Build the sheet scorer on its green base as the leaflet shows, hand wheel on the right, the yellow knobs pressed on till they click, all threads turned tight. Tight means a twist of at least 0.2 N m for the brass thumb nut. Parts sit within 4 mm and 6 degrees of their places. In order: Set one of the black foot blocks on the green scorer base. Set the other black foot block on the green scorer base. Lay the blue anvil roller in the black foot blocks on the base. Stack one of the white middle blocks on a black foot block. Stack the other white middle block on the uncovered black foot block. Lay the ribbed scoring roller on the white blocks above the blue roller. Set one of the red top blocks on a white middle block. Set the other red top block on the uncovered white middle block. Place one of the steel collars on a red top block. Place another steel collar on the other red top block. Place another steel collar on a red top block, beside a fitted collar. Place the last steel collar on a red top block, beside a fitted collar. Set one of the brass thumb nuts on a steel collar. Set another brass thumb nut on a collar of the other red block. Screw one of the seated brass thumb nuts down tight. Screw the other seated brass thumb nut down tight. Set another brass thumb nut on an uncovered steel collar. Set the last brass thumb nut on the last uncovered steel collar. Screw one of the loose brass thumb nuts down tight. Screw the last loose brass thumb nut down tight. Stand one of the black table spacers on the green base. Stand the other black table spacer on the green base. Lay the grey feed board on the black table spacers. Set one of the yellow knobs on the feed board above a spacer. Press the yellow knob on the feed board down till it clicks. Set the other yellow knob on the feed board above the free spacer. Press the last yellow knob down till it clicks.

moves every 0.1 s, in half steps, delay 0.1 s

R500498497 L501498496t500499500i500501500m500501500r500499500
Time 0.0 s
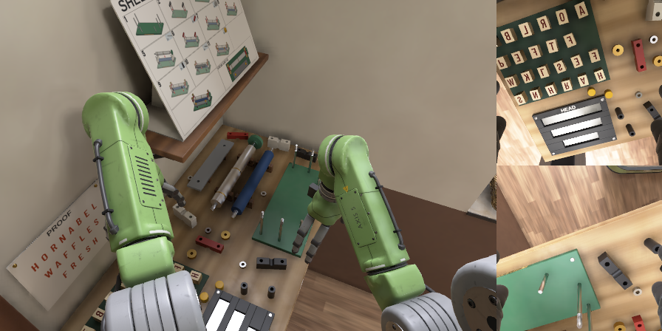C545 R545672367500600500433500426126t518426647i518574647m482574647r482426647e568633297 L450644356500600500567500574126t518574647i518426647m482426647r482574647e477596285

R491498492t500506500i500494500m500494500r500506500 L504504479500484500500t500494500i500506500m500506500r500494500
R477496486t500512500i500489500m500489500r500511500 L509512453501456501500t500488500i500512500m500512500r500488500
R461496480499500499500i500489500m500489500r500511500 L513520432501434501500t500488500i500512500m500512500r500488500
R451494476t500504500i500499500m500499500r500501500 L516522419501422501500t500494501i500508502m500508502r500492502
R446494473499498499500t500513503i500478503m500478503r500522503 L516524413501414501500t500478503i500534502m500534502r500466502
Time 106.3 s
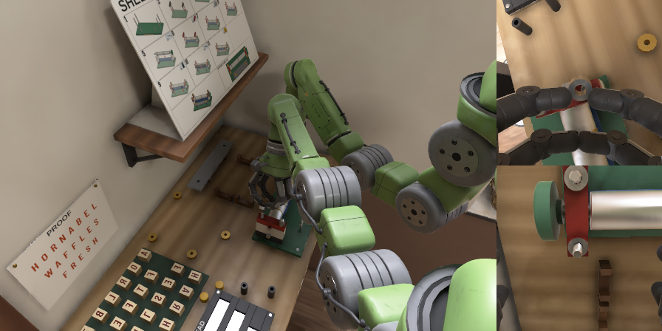C545 R537685462500600502461502408126t518426647i518573647m482573646r482426647e574647397 L516682395488588453430526566011t518513631i518487630m482494628r482507627e536616349

L501500496
L501506496503500500500
L501510496
L500508494
L500506494
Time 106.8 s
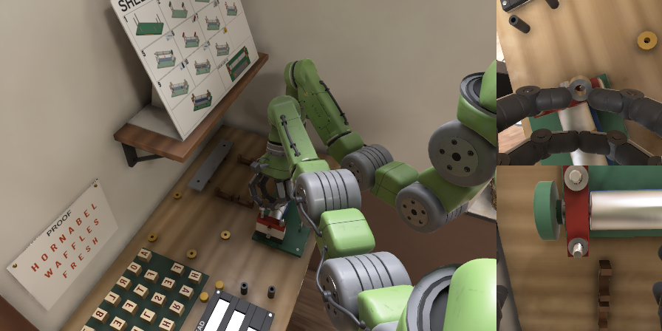C545 R537685462500600502461502408126t518426647i518573647m482574647r482426646e574647397 L516684395488588454430525567011t518513631i518487630m482494627r482507627e536618348

L501506496
L501504496
hold
hold
hold
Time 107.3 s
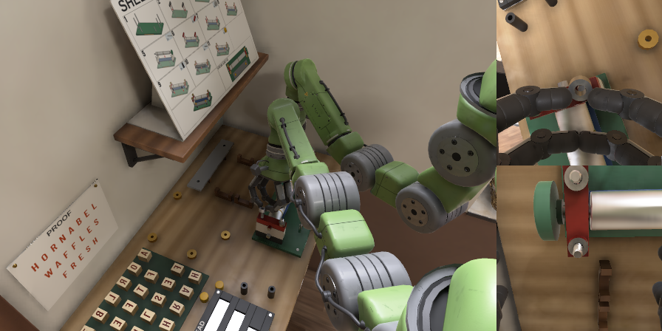C545 R537685462500600502461502408126t518426647i518573647m482574647r482426646e574647397 L516685395488588454430525567011t518513631i518487630m482494628r482507627e536619348

hold
hold
hold
L500498494
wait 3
L501514496
L501528496t500495498i500507497
L503524494t500499500i500503499m500501500r500499500
Lt500501500i500500501m500499500r500501500
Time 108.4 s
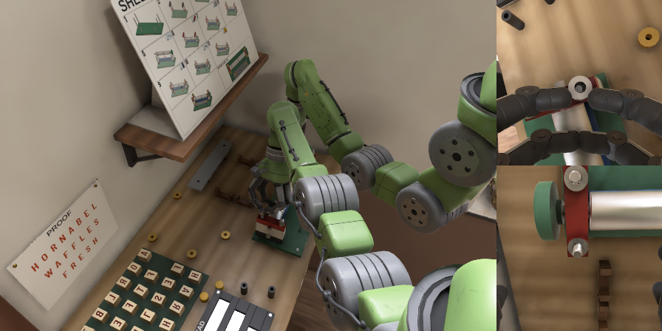C545 R537684462500600502461502408126t518426647i518573647m482574647r482426646e574647397 L516688395488588454430525567011t518513630i518486630m482494628r482507627e536621348

Lt500502500i500499500
L498498496t500503500i500498500m500498500r500502500
Lt500503500i500497499m500497500r500503500
Lt500506500i500494500m500491501r500509501
Lt500506500i500493500m500488502r500511502
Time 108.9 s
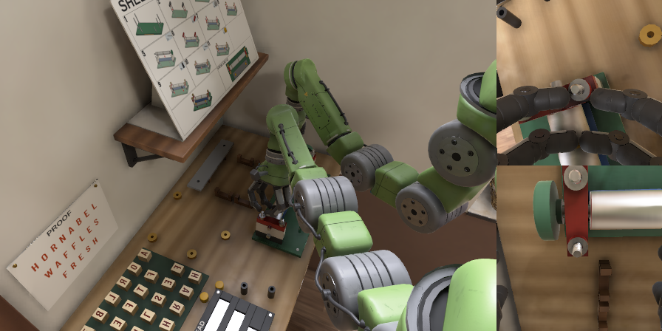C545 R537685462500600502461502408126t518426647i518573647m482574647r482426646e574647397 L515690395488588454430525567015t518516631i518485630m482492628r482509628e536622348

Li500495500r500510502
Lm500493502r500507502
L500498494
L500482494
L500452494
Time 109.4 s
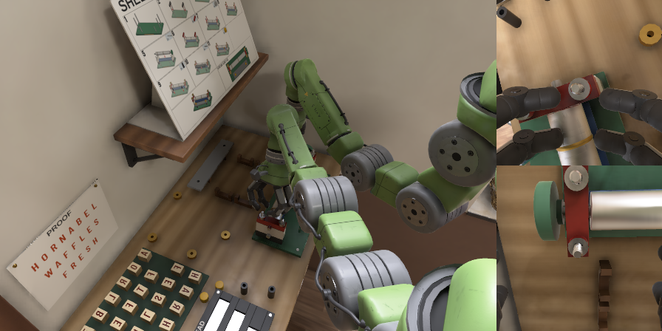C545 R537685462500600502461502408126t518426647i518573647m482574647r482426646e574647397 L516690395488588454430525567027t518522630i518478630m482480630r482521630e536622348

R493498493503502503500t500506500i500494500m500494500r500506500 L491446486507500501500
R478502485506508506500t500511500i500489500m500489500r500512500 L474470470516500504500
R467502480509512505500t500512500i500488500m500489500r500512500 L461492454519500507500
R456502477513512507500t500509500i500489500m500490500r500511500e490516482 L455502443521500507500
R448504476514514508500t500506500i500489500m500489500r500511500e491516475 L455508432524502506500
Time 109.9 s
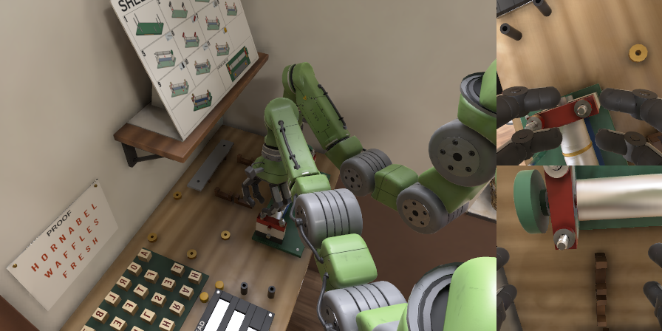C545 R532685460497600506456504410111t518436647i518563647m482564647r482436647e574650395 L511681391485592463429516569028t518522630i518478630m482479630r482521630e536623337

R444508474514516511500t500505500i500489500m500489500r500512500e488526475 L457512423524502506500e499534443
R438508472516518512500t500505500i500489500m500490500r500511500 L460516412526502508500
R436506472517518511500t500506500i500489500m500490500r500512500 L462516406530504506500
R436508469519520512500t500507500i500488500m500489500r500512500 L465518398530506506500
R434508468519520515500t500508500i500488500m500489500r500512500 L465520398526506508500
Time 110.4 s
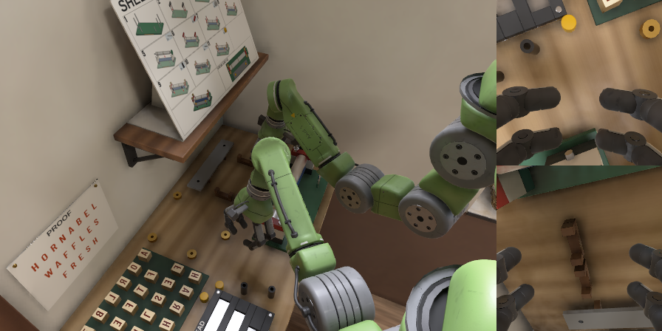C545 R516688453490597521442512419087t518445647i518548647m482550647r482452647e570657388 L499685370479597488430494572028t518522630i518478630m482479630r482521630e538638305

R433510469519520515500t500509500i500488500m500489500r500512500 L462522400523506508500
R431512471517520514500t500509500i500488500m500488500r500512500 L461522408521506509500
R431512471516518515500t500509500i500488500m500488500r500512500 L466520426517504508500
R433510472517518517500t500509500i500488500m500488500r500512500 L473514447512500508500
R433512472517520517500t500511500i500487500m500487500r500512500 L487508471506498506500
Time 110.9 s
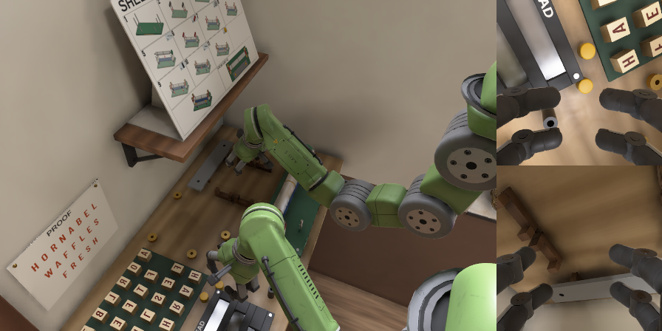C545 R497690445484591539426515434056t518458647i518531647m482533647r482469647e566662380 L489690345471595512436472572028t518522630i518478630m482479630r482521630e547650275

R431512471517520517500t500512500i500487500m500487500r500513500 Le497556503
R433510472517518517500t500513500i500494500m500488500r500506500
R433508472517516517500t500513500i500494500m500493500r500506500
R433508472517516517500t500513499m500495499
R433508472516516515500t500506498i500490497m500490497r500510497
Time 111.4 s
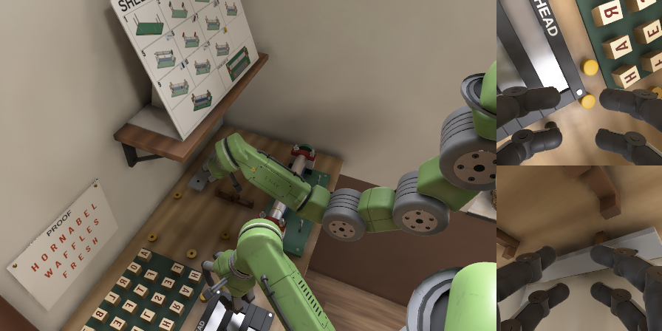C545 R478694438479580556414512451025t518476647i518517647m482516647r482483647e560663374 L487691342469594514436469570028t518522630i518478630m482479630r482521630e549652272

R431506473516514515500t500517492i500474487m500474487r500526487
R431506473516514515500t500501500i500499500m500499500r500501500
R436508477513512512500t500510497i500490495m500490495r500510495
R442510480512510511500t500497503i500513505m500509503r500491503
R456510485507508510500
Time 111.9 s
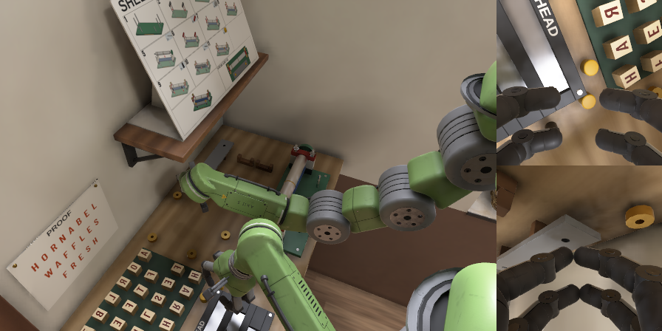C545 R459696431478568570407507465001t518488644i518505643m482507644r482493644e547659370 L487691342469594514436469570028t518522630i518478630m482479630r482521630e549652272

R472510492503506508500m500508503r500492503
R489504497502504504500
Rt500499501
hold
hold
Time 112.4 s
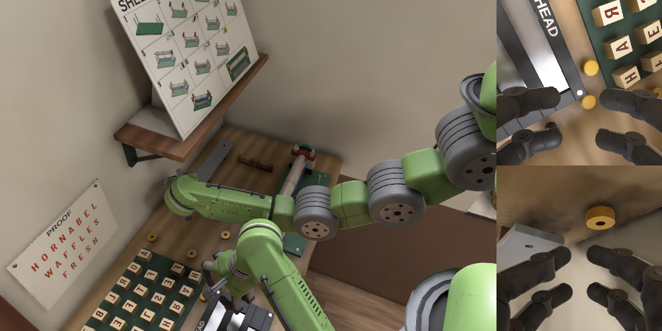C545 R451698429479564574405503470012t518486646i518514646m482514647r482486647e541655369 L487691342469594514436469570028t518522630i518478630m482479630r482521630e549652272

Re499496501 Le490554516
hold
hold
hold
Lt500502503i500498503m500497503r500503503
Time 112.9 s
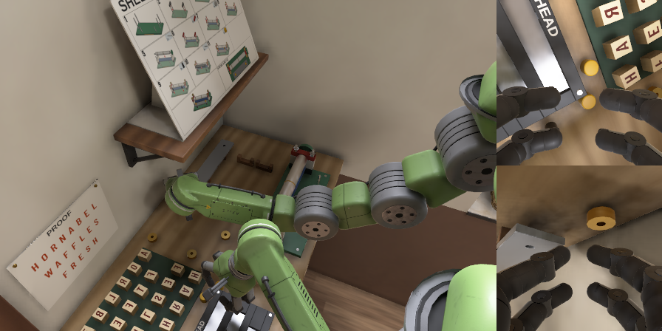C545 R451698429479564574405503470013t518486647i518514646m482514647r482486647e541654369 L487691342469594514436469570028t518522630i518478630m482479630r482521630e548658274

Lt500514512i500486512m500485512r500515512
Lt500531516i500466517m500466517r500534517
Lt500545513i500456514m500456514r500544514
Lt500537505i500462505m500461505r500538505
Lt500524499i500477499r500523499
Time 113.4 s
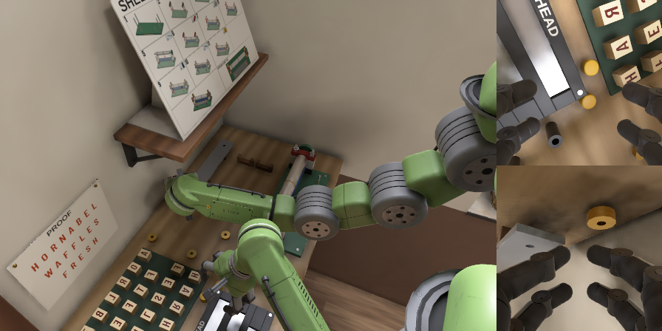C545 R452698429479564574405503470013t518486647i518514646m482514647r482486647e541654369 L487691342469594514436469570085t518550647i518449647m482450648r482551647e548658274

Lm500490498
Lt500503499
hold
hold
R499508501499500499500
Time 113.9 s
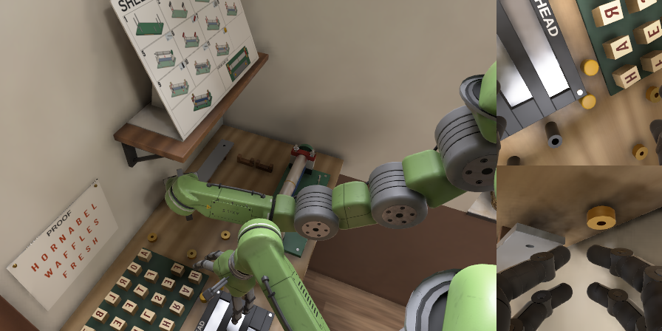C545 R452698429479564574405503470013t518486647i518514646m482514647r482486647e541654369 L487691342469594514436469570126t518574646i518427647m482426647r482573647e548658274

R494520506496502493500
R492526506496504490500
R490524504496504490500
R494516503496502493500
R500506500
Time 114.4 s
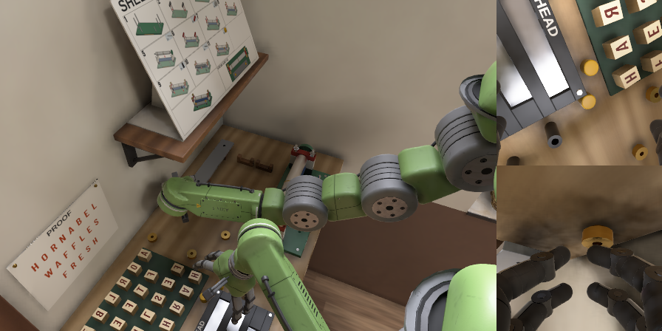C545 R449704430485568572404509472013t518486647i518514646m482514647r482486647e534648370 L487691342469594514436469570126t518574646i518426647m482426647r482573647e548658274

R511504494
R525502488
R532502481i500501501
R532504475
R525504471
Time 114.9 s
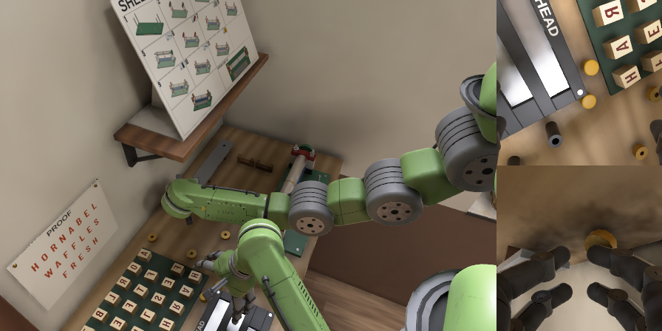C545 R453704427485568572404508472013t518486647i518515647m482514647r482486647e537651369 L487691342469594514436469570126t518574646i518426647m482426647r482573647e548658274

R515506467
R505506466
R498504465
R496502472
R500498486499500499500i500503501
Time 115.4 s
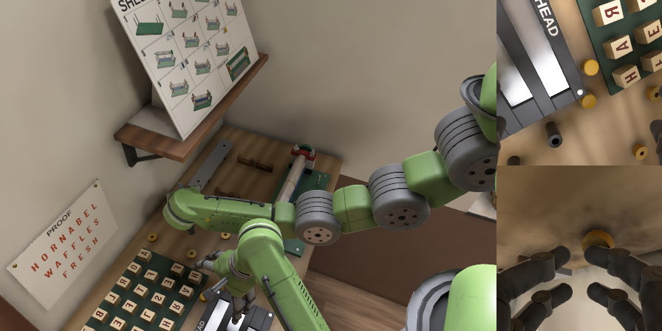C545 R455704419485568572404509472010t518486647i518512646m482514647r482486647e541655365 L487691342469594514436469570126t518574646i518426647m482426647r482573647e548658274

R503490494
R503482497i500504501
R501480499i500502500
Ri500500499
Ri500499500
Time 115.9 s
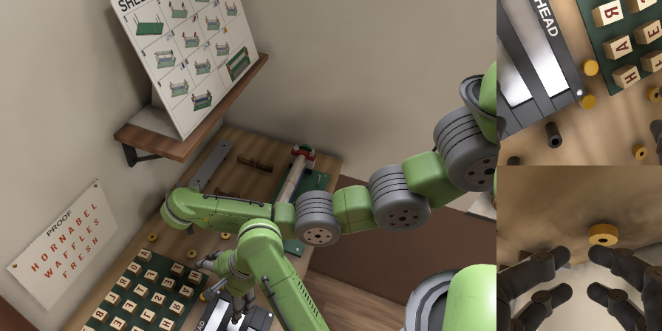C545 R455701418486569571404509472014t518486647i518516647m482514647r482486647e541654365 L487691342469594514436469570126t518574646i518426647m482426647r482573647e548658274

Ri500499500
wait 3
R503500503
hold
hold
R504496498499502501500
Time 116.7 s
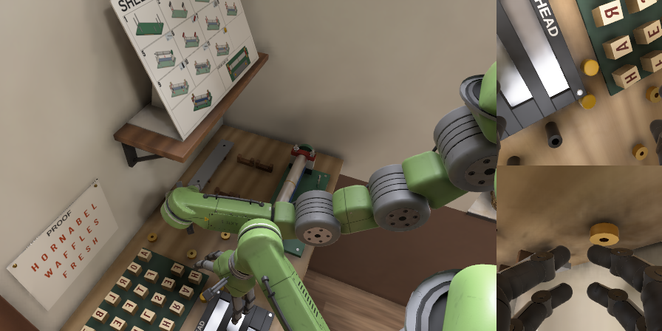C545 R455701419486569571404509472013t518486647i518515647m482514647r482486647e541654365 L487691342469594514436469570126t518574646i518426647m482426647r482573647e548658274

R515486490490506504500t500494500i500506500m500506500r500494500
R532476478480512506500t500489500i500511500m500512500r500488500
R550482465472518509500t500488500i500512500m500513500r500487500
R563496455465522511500i500509500m500509500r500491500 L499498501501498501500t500496500i500503500m500503500r500497500
R565502455462526511500 L485500516506488500500t500490500i500509500m500508500r500491500
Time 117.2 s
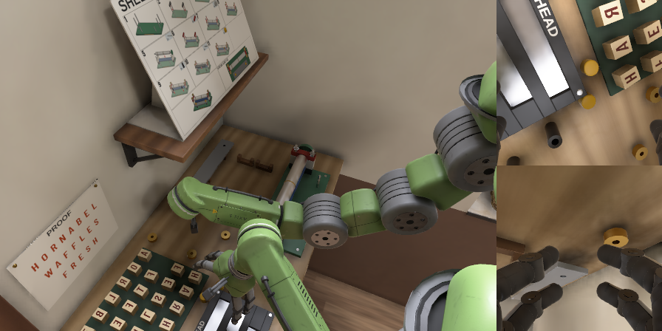C545 R463699412488579560402500481034t518475647i518525647m482525647r482475647e545657365 L487691342469594514436469570126t518574646i518427647m482426647r482573647e548658274

R563504457462528511500 L468502530511474497500t500487500i500512500m500512500r500488500
R559504462462530508500 L456502541515464495500t500489500i500511500m500511500r500489500
R553502468463530507500 L449502548518460495500t500492500i500511499m500511499r500489499
R547498471463530504500 L449504551520458494500t500495500i500511500m500511500r500489500
R546496472462532502500 L450504549520458494500t500496500i500512500m500511500r500488500
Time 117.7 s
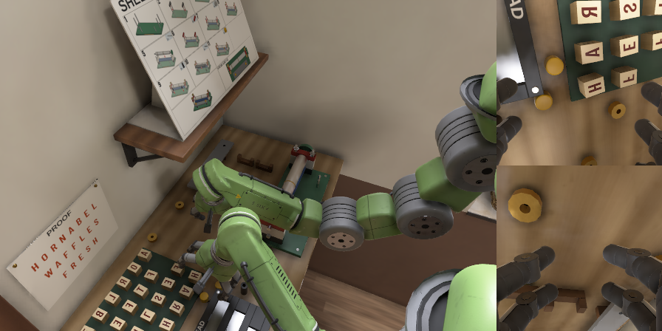C545 R479700401493594532401489509039t518473647i518528647m482527647r482473647e556661366 L476692352468593516418464544099t518558647i518443647m482442647r482557647e541660283

R540496475463532501500 L452504548522456494500t500495500i500513500m500512500r500487500
R536498479466530498500 L449506548522456494500t500494500i500512500m500512500r500488500
R527502487470524496500 L449506548522456494500t500492500i500512500m500511500r500488500
R515508493477518495500 L450506549524454492500t500491500i500512500m500512500r500488500
R506504497489510497500 L450508549524454492500t500491500i500512500m500512500r500488500
